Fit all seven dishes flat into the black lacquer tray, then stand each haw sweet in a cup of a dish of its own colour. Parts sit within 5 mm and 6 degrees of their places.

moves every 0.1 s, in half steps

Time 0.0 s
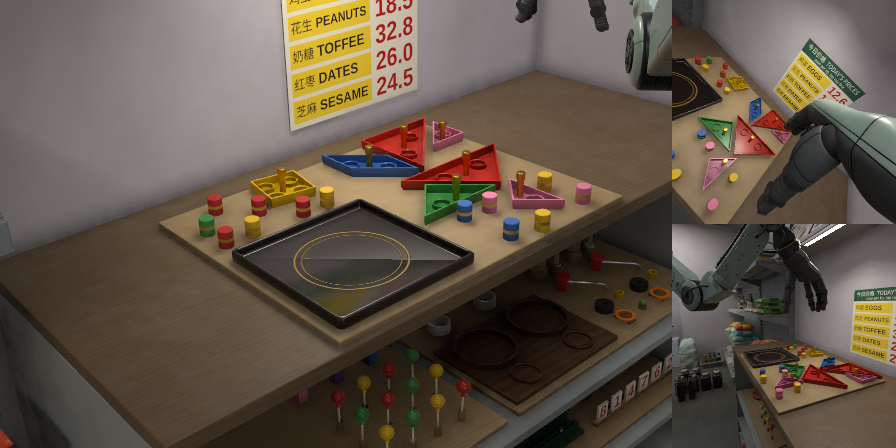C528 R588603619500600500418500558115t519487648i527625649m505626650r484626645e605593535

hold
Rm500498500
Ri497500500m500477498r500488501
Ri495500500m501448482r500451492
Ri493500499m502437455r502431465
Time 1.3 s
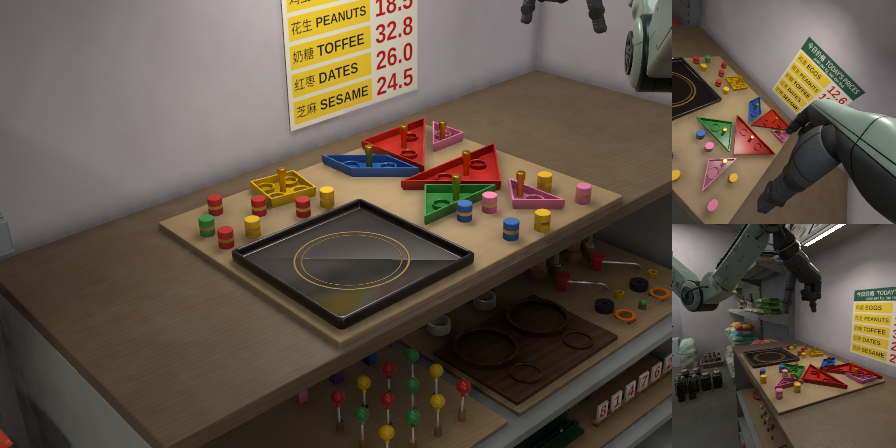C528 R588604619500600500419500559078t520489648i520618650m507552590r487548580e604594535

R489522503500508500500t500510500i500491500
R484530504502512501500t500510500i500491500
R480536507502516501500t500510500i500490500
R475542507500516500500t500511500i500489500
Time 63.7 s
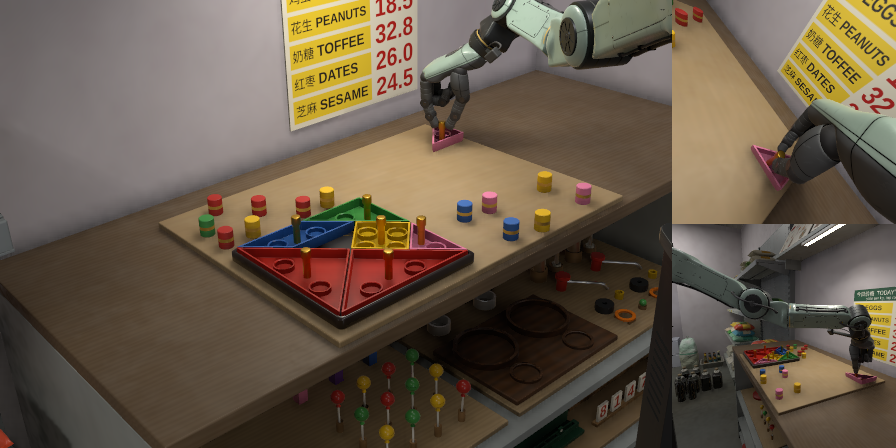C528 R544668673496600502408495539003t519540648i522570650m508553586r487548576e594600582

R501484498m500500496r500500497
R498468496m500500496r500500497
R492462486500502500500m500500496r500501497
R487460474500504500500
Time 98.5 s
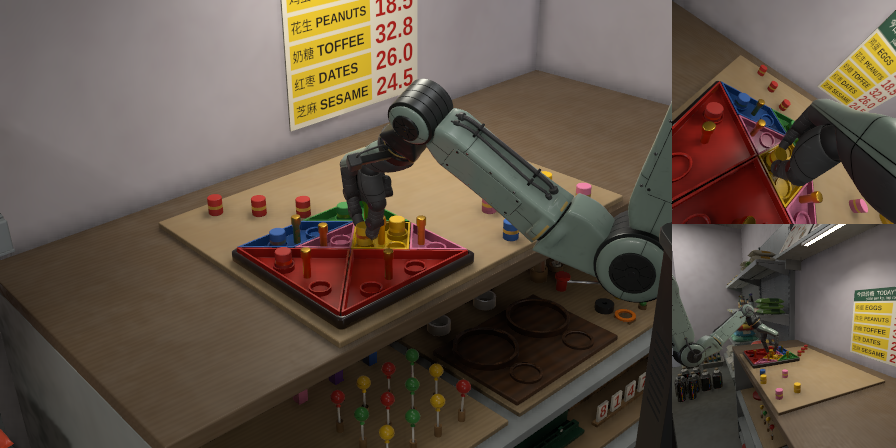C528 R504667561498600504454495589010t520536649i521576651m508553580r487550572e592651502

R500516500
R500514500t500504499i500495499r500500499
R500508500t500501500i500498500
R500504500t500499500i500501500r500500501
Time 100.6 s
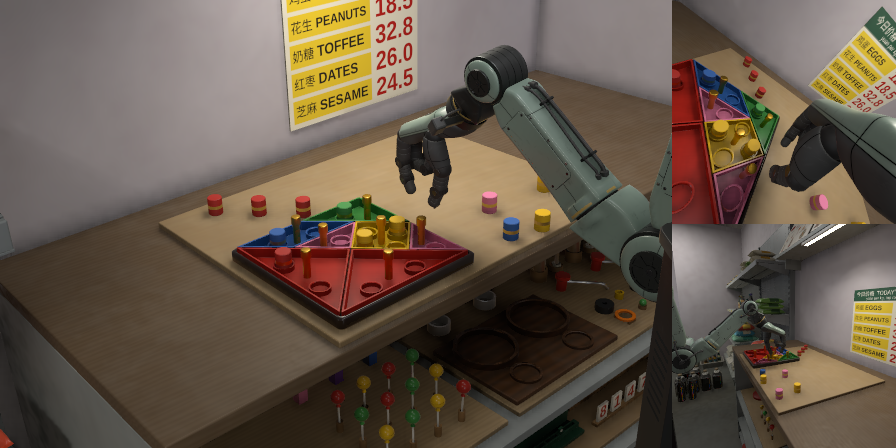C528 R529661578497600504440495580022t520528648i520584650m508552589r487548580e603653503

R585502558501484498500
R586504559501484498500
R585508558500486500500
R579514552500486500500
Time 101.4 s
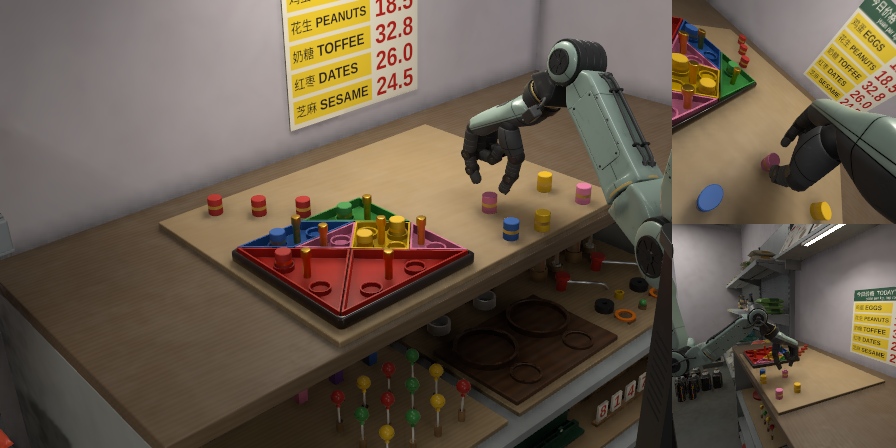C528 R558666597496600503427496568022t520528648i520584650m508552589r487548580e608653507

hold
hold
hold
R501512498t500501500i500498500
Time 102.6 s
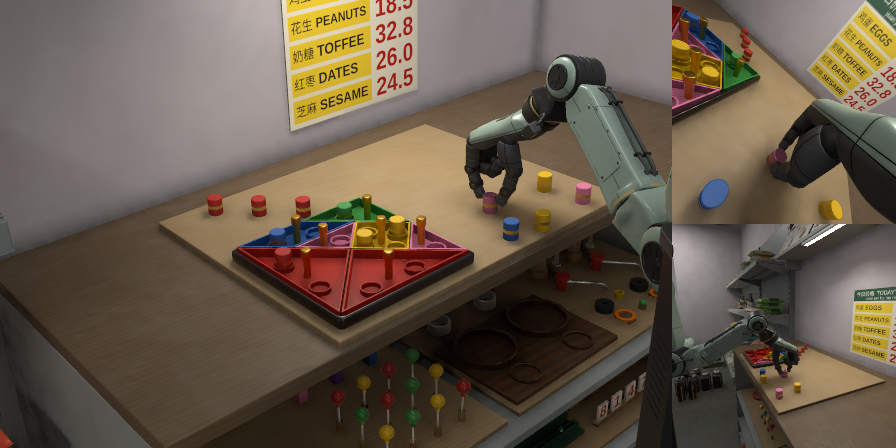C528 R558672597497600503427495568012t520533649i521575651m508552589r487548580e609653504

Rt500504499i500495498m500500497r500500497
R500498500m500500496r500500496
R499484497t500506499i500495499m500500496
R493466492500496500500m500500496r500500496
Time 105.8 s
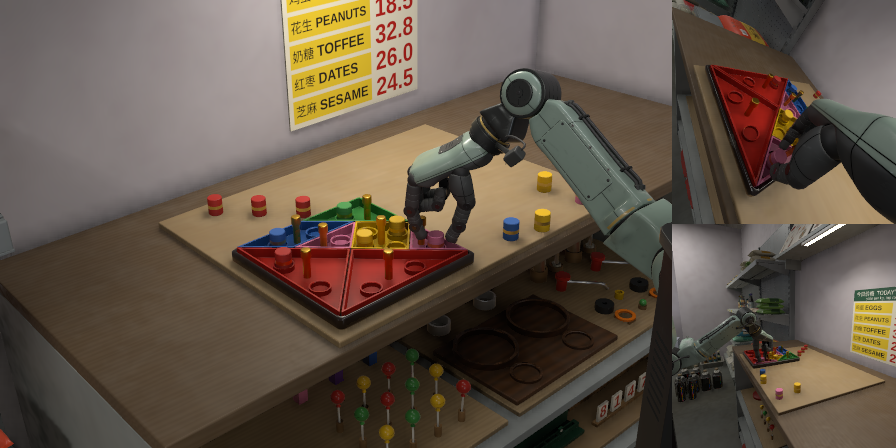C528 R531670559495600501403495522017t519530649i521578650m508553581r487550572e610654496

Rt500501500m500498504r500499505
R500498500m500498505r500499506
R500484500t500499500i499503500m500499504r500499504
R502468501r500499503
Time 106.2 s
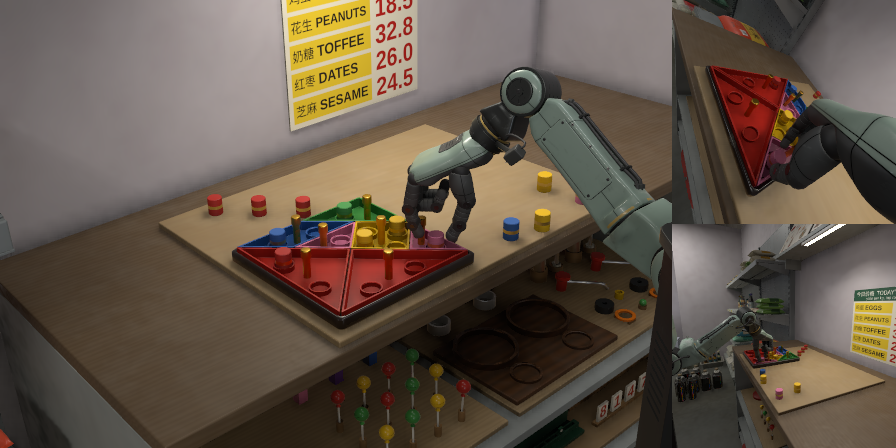C528 R531669558496600501403495522017t519530649i520582650m508551585r487549577e610654496

R510454503500502500500m500501502
R522448510498506499500m500501502
R552462523498512499500m500501502
R581482535500518500500
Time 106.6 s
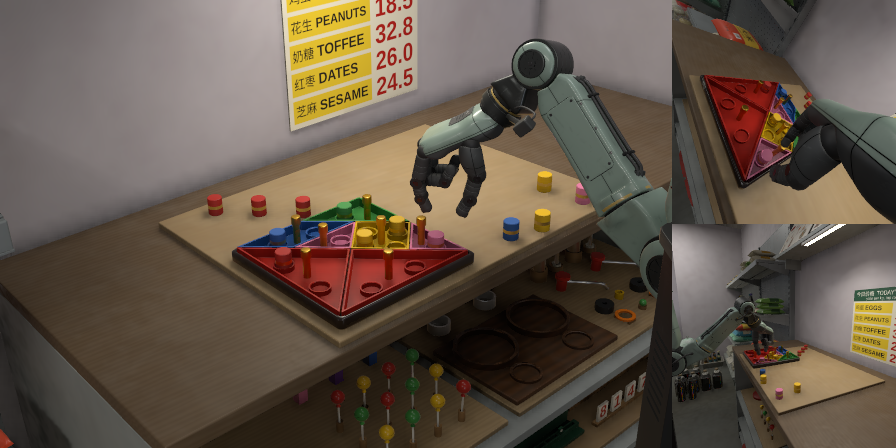C528 R537659561496600501404495527021t519528649i520585651m508552588r487548579e608653499

R595496540500522500500
R596506541498522499500
R588524539499520497500
R575540534501518498500
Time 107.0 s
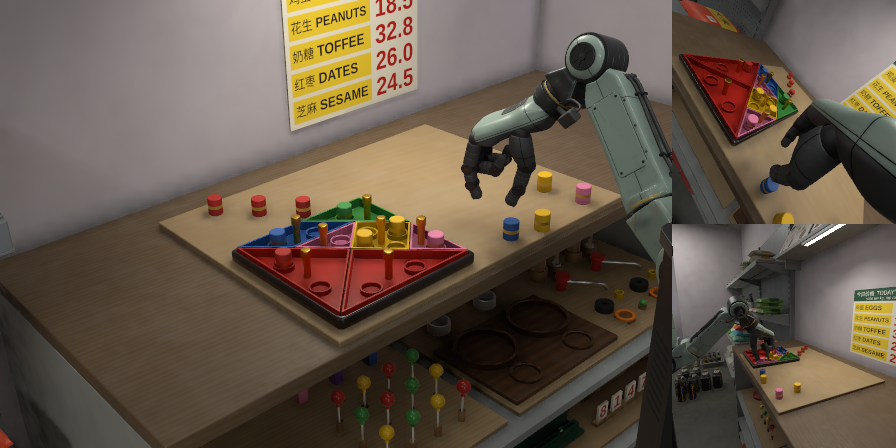C528 R557660570495600502409495542021t519528649i520585651m508552589r487548579e612654494

R545544519501512498500
R518538505
R503522499
R500508500
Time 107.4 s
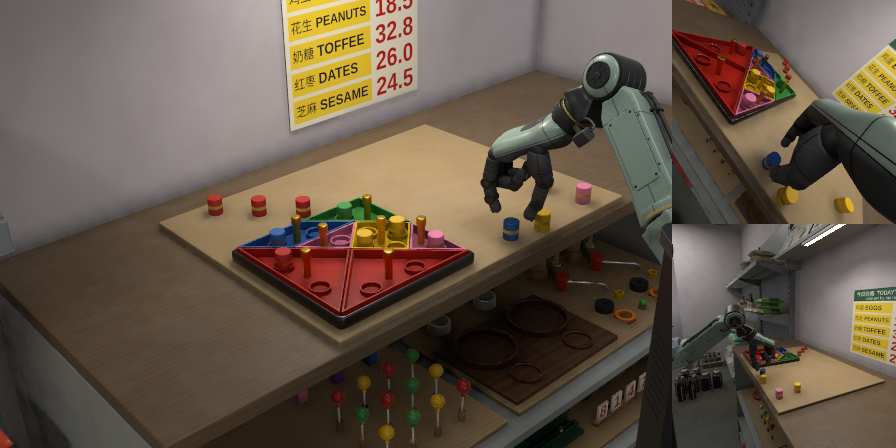C528 R563667572496600502412495547021t519528649i520584651m508552589r487548579e613654489

hold
hold
R500512500t500502500i500496500
R497524501t500505500i501492500
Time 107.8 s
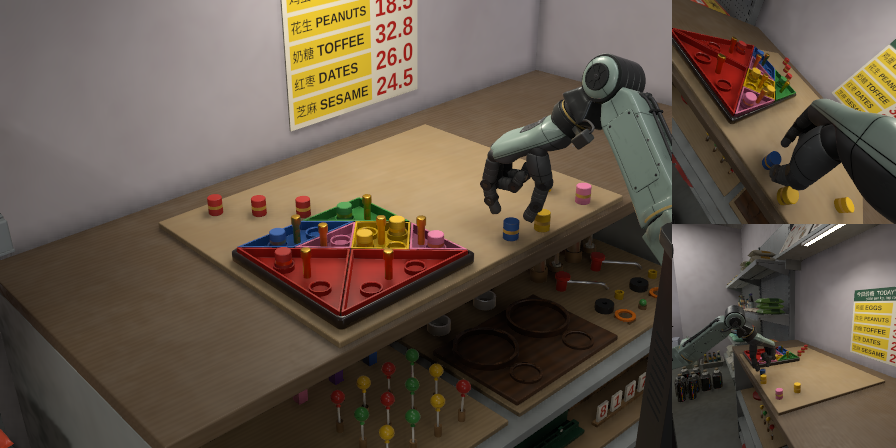C528 R563669572496600502412495547020t519529649i520584651m508552589r487548579e613654488

R497524501t500505500
R500516500t500505500i501492500
Rt500504500i501493500
R501502498t500500499i500497499
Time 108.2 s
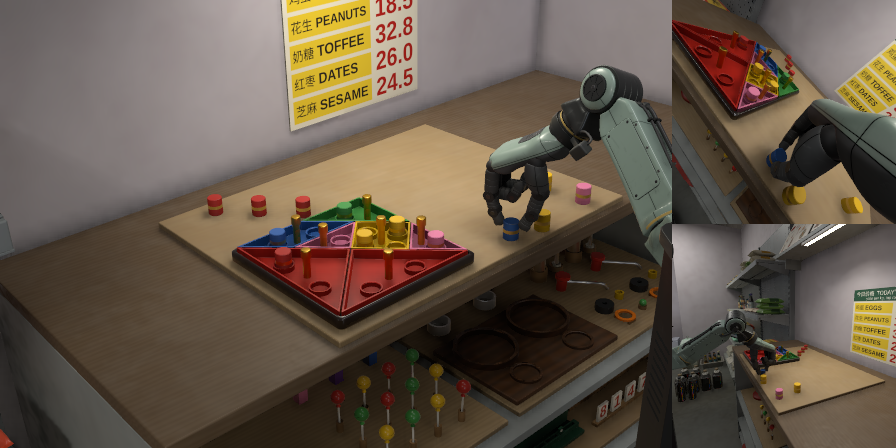C528 R563672572496600502412495547011t519534649i521575651m508552589r487548579e614653486

Rt501504499i501494498m500500499r500500499
Rt501506499i501494498m500500496r500500497
Rr500500496
Rm500500496r500500496
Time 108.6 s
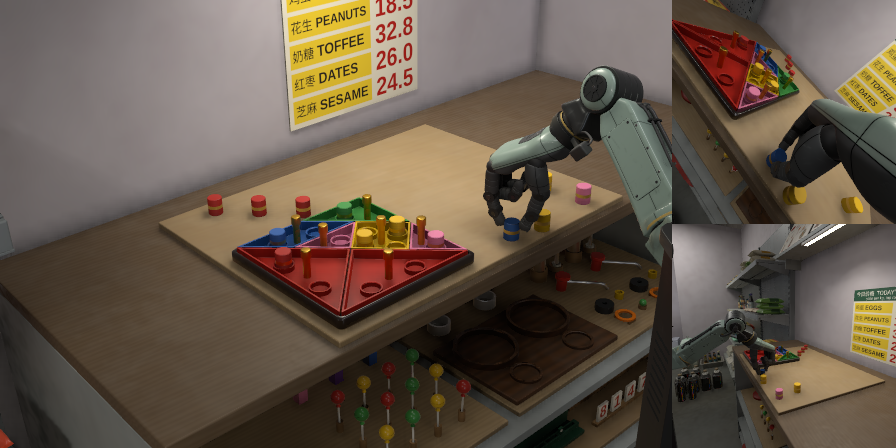C528 R563672572496600502412495547011t519534649i521574650m508552586r487548577e614653486

R499498502t501505499m500500496r500500497
R497486501m500500496r500501497
R488470500500498500500
R462456501500496500500
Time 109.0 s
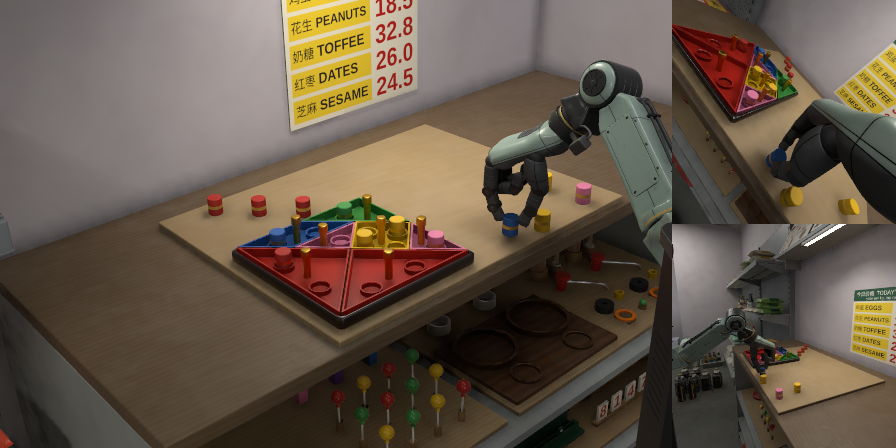C528 R562669572496600502412495546011t520534649i521574650m508552581r487549573e613654488

R432452502500494500500m500501499r500501498
R411462502500492500500
R400476502500490500500
R397488503499490502500
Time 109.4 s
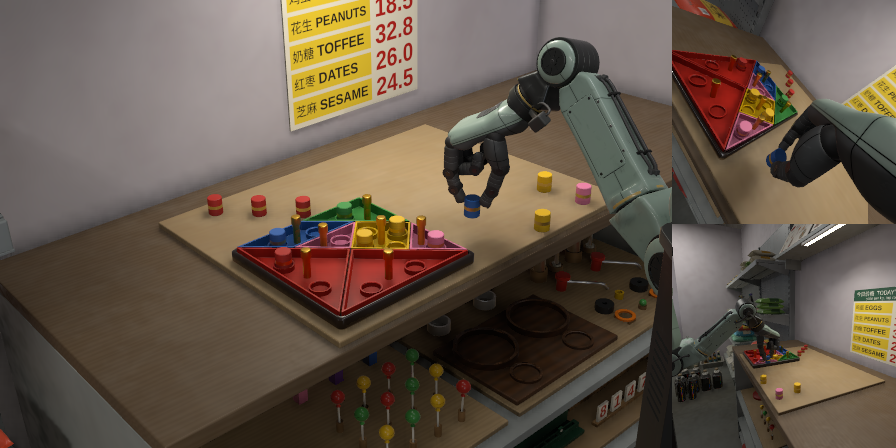C528 R544661573497600502409496541011t520534649i521574650m508553580r487550571e608653501

R397494503499490502500
R394496504501490503500
R394498504501490503500
R397502503501490503500
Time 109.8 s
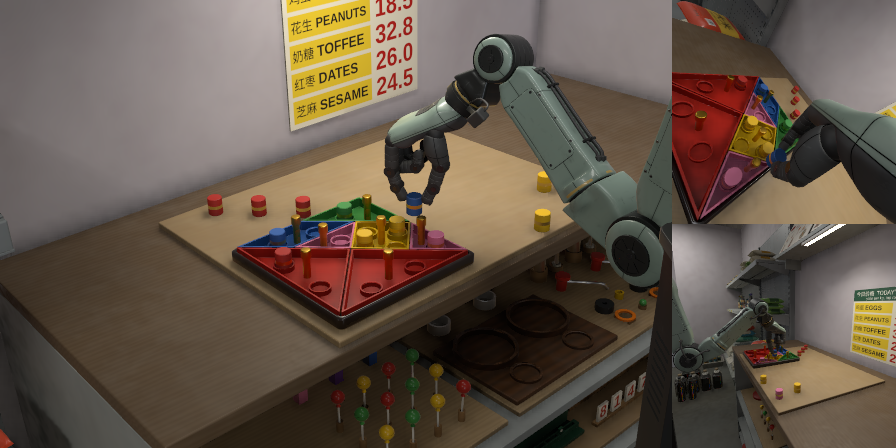C528 R520660574497600502406496534011t520534649i521574650m508553580r487550571e598651511

R397502503501490503500
R397502503501490503500
R397504503499490502500
R399508504501492503500
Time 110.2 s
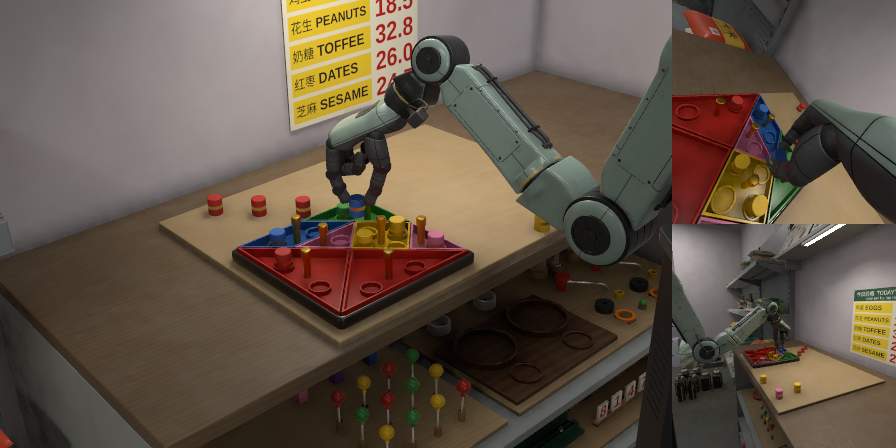C528 R497660574497600501404496526011t520534649i521574650m508553580r487550571e584646519

R407514505501492503500
R439520502
R471522502502498501500
R492514502
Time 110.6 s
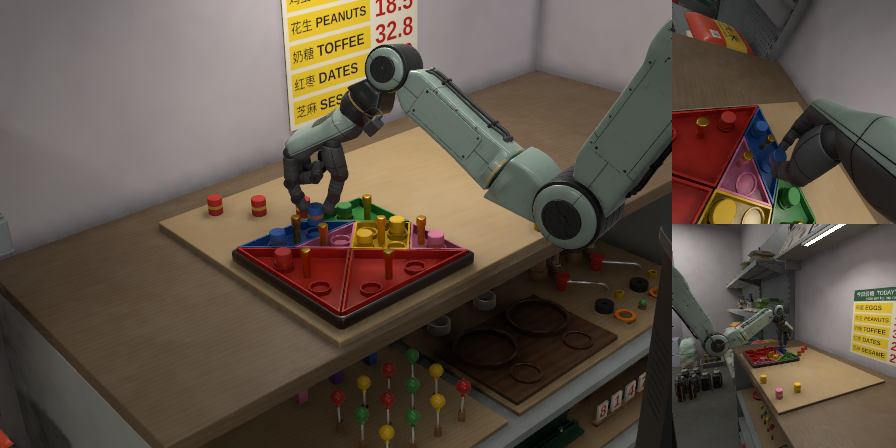C528 R483664575497600501403497523011t520534649i521574650m508553580r487550571e576643523

hold
hold
hold
hold
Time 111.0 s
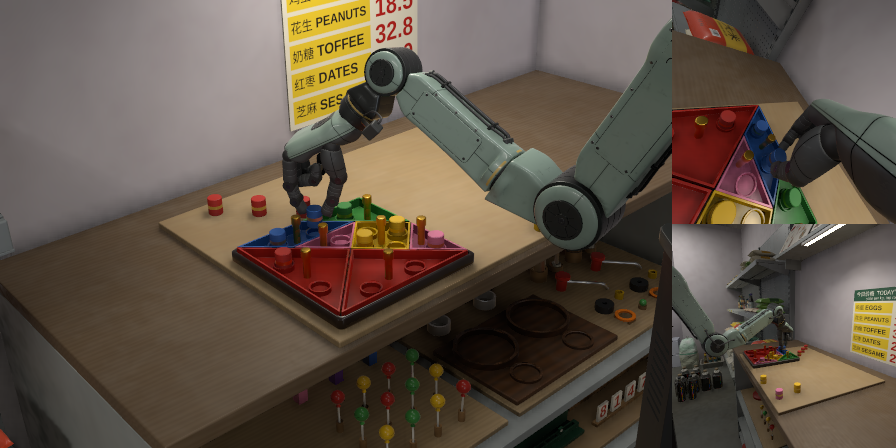C528 R483665575496600501403496523011t520534649i521574650m508553580r487550571e577643522

R502504501
R503508499
R501514498
R500516500
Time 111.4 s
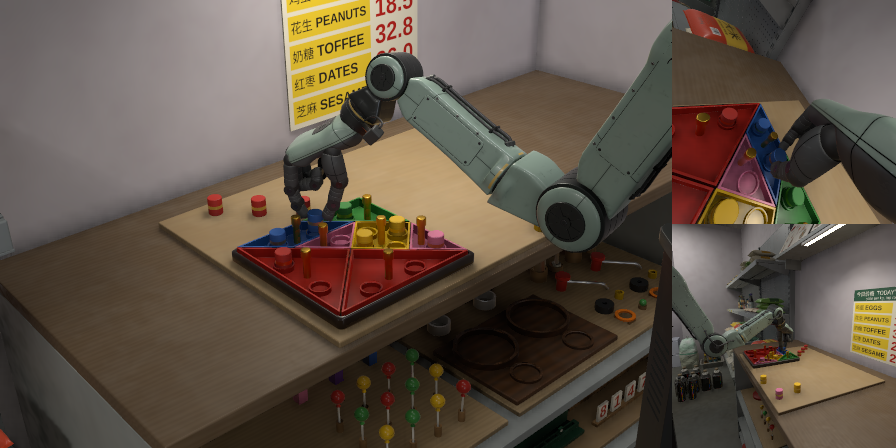C528 R483667575496600501403496523011t520534649i521574650m508553580r487550571e577643522

R500516500
R500514500t500504499i500496499
R500508500t500501500i500499500
R500504500t500499500i500501500
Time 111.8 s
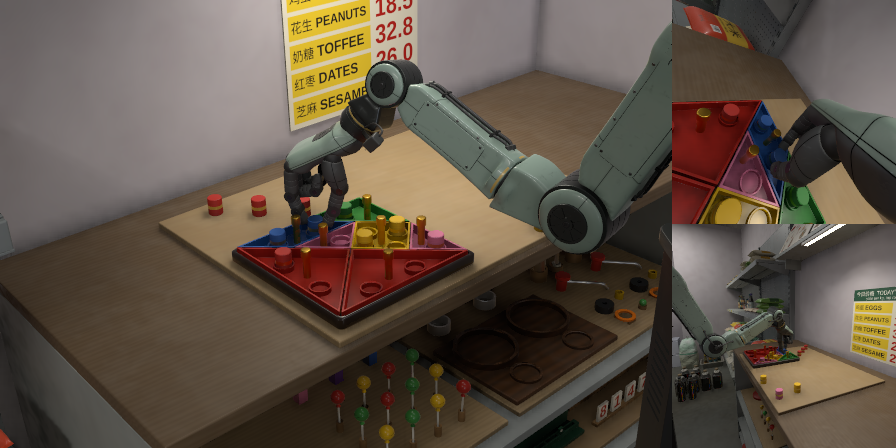C528 R483670575496600501403496522012t519533649i521575651m508553580r487550571e578644521

hold
Rt500499500i500501500
Rt500499500i500501500
Rt500497500i499503500
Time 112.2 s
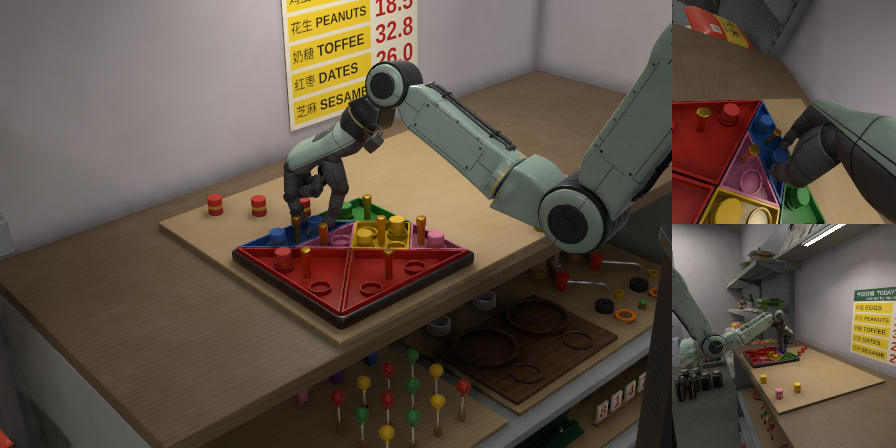C528 R483670575496600502403496523014t519532649i521576651m508553580r487550571e578644521

Rt500496500i499506500m500500502r500499503
Rt500498500m500498504r500499505
Rm500498505r500499506
Rm500500506r500499505
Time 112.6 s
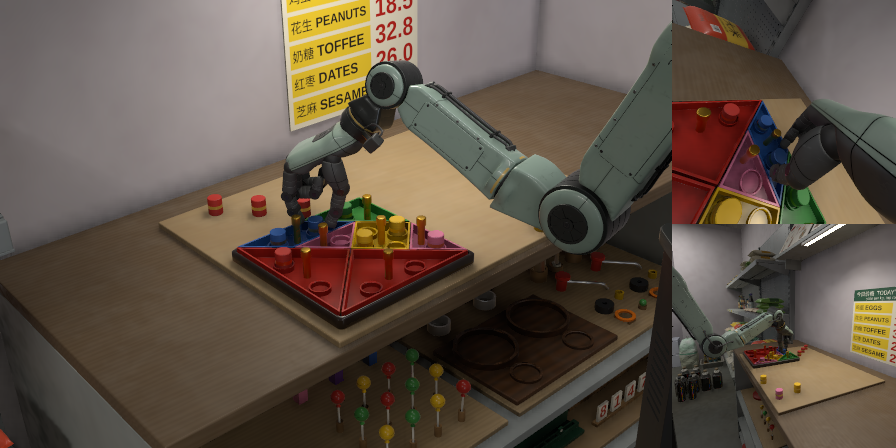C528 R483670575496600502403496523019t519529649i520582651m508551585r487549577e578644521

R500496500
R500486500t501499500i500502500m499500503r500500502
R499474506m499500502
R494468527
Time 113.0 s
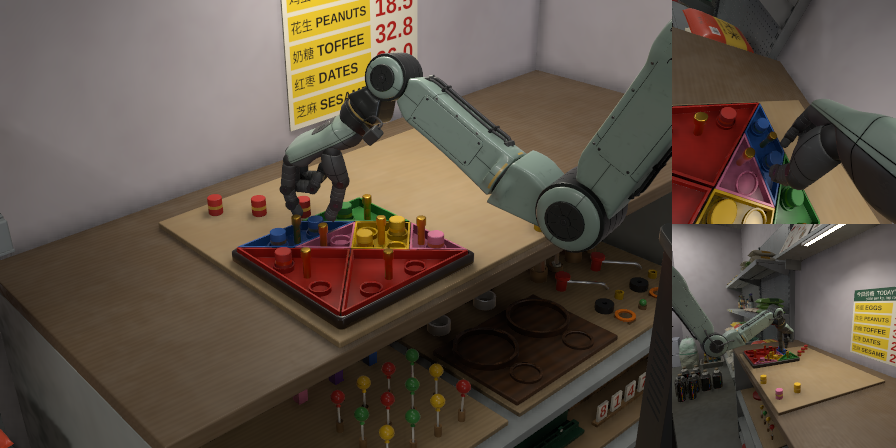C528 R483667575496600502403496523020t520528649i520583651m508552589r487548579e577643522

R487468550
R481480574
R479496585
R479508580
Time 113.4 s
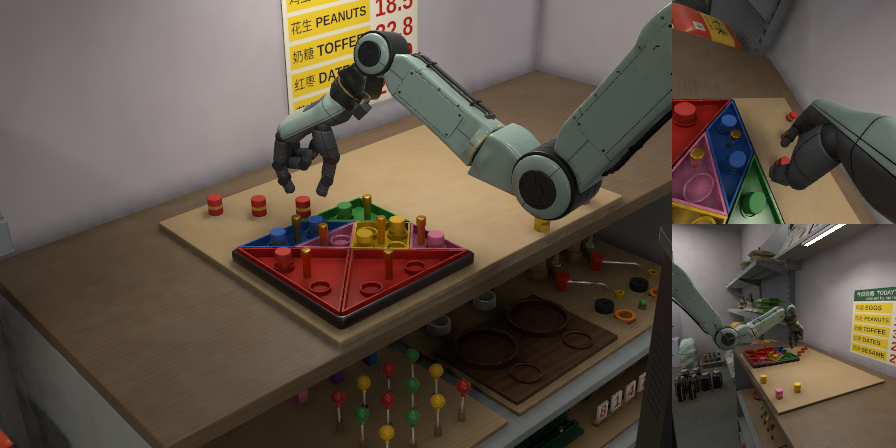C528 R479663590496600501403496522021t520528649i520584651m508552590r487548579e571636532

R484516565
R491522536
R498522512501500503500
R502514501
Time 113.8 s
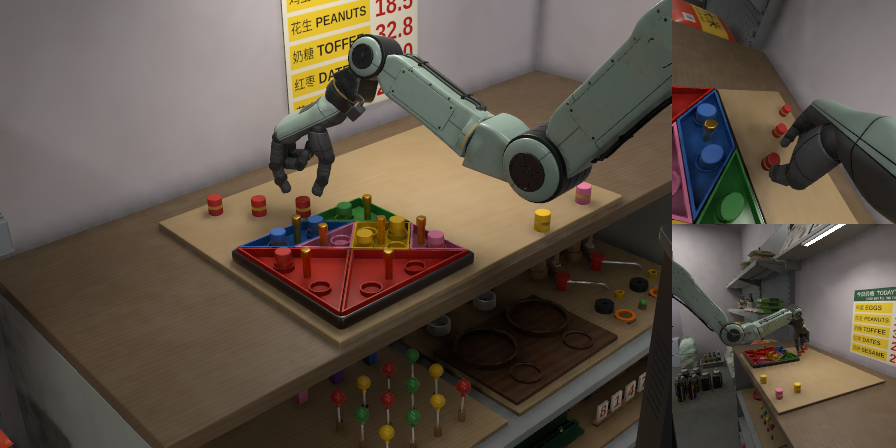C528 R477667599496600501403496522021t520528649i520584651m508552590r487548579e568632538

R501506498
hold
R500500500
R500502500t500503500i500495500
R500512500t500506500i501492500
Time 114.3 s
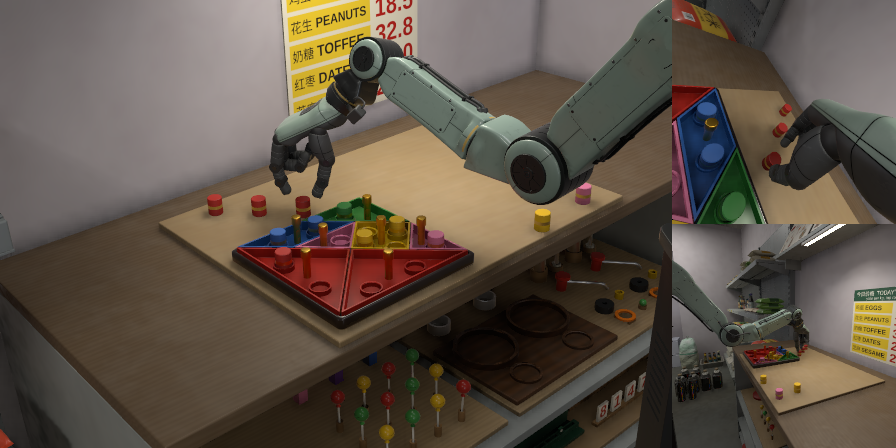C528 R477668599495600501403495522020t520529649i520583651m508552590r487548579e569633537

R500522500i501492500
R500520500t500505500i501492500
R500514500t499505500i500492500
Rt500502499i500496499
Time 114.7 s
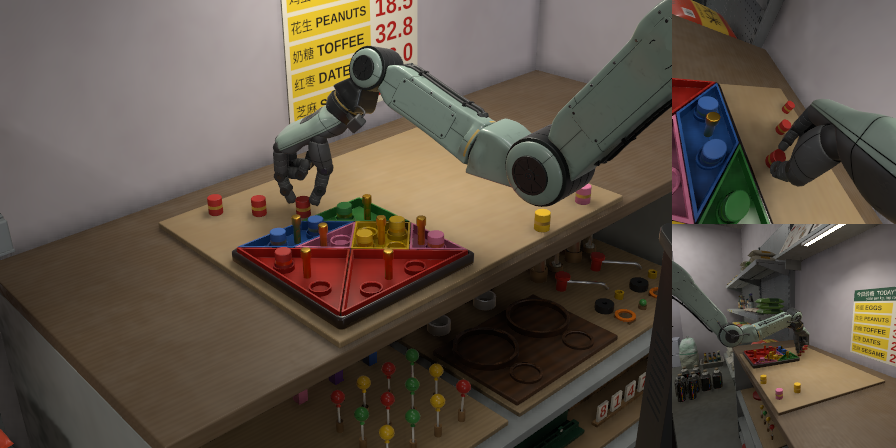C528 R476671599495600501403495522011t520534649i521575651m508552590r487548579e569633537

Rt500506498i501493497m500500497r500500498
Rm501500496r500500496
hold
Rt501505499i501495499m500500496r500500496
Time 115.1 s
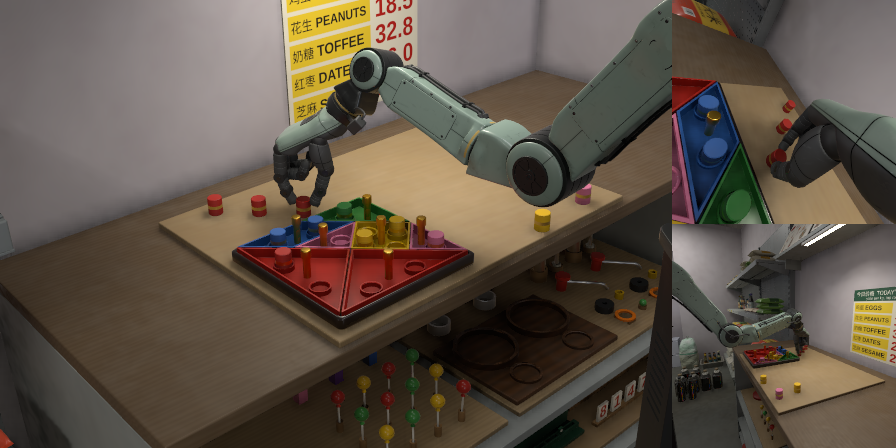C528 R477672599495600501403495522011t519534649i521574650m508552586r487548576e569633537

hold
R500498500m500500496r500501497
R500486500
R506468494
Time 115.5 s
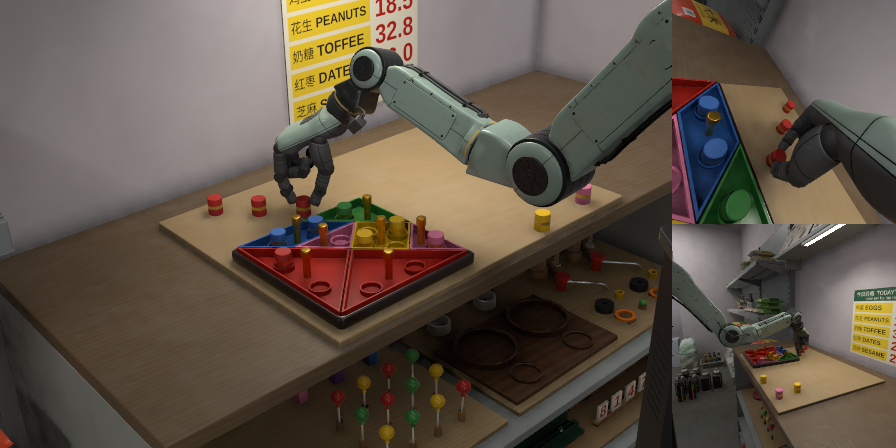C528 R477671599495600501403495522011t520534649i521574651m508553582r487549572e569633537

R519448479m500500498r500501499
R532438461
R546448443
R558464432
